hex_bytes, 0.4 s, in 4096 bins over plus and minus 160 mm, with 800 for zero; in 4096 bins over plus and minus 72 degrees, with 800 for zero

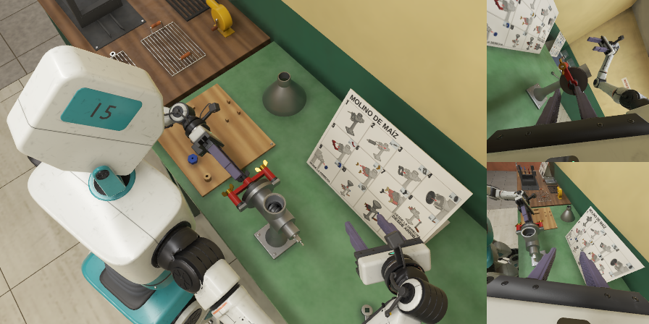R 184 940 343, -16 64 75, 98 0 21, 60. L -110 1110 561, 64 12 -76, -19 -93 -31, 36. Base. Camera 2096, -8 88 48, 100 9 0

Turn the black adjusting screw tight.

80080080080080080087F7B57ED8038037F67D2B72800800800
